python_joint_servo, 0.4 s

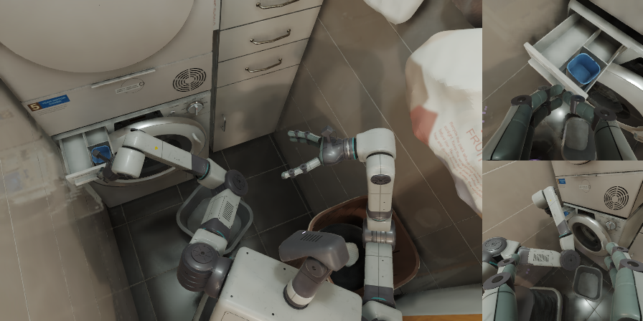R joints 93 -2 -27 109 92 -96 100, 508 141 1114, -23 83 -50, 96 12 -23, 126, tips 0 -75 146, 12 74 147, -12 74 147. L joints 83 -1 58 124 -62 -99 72, 332 683 865, 7 55 -83, 100 -9 2, 0, tips 0 9 146, 12 -8 147, -12 -7 147. Torso joints 68. Camera 25 193 1998, 42 7 -91, 37 -92 10
right.servo_j([1.618, -0.036, -0.466, 1.895, 1.612, -1.678, 1.744])
right.gripper.move(0.126)
right.move_thumb(0.000, -0.075, 0.146)
right.move_index(0.012, 0.074, 0.147)
right.move_middle(-0.012, 0.074, 0.147)
left.servo_j([1.452, -0.011, 1.020, 2.159, -1.091, -1.735, 1.259])
left.gripper.move(0.000)
left.move_thumb(0.000, 0.009, 0.146)
left.move_index(0.012, -0.008, 0.147)
left.move_middle(-0.012, -0.007, 0.147)
torso.move(0.068)

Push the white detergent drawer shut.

right.servo_j([1.618, -0.035, -0.464, 1.896, 1.613, -1.678, 1.744])
left.servo_j([1.339, -0.086, 1.193, 2.410, -0.768, -1.688, 0.933])
left.move_thumb(0.000, -0.018, 0.130)
left.move_index(0.012, 0.013, 0.136)
left.move_middle(-0.012, 0.015, 0.136)
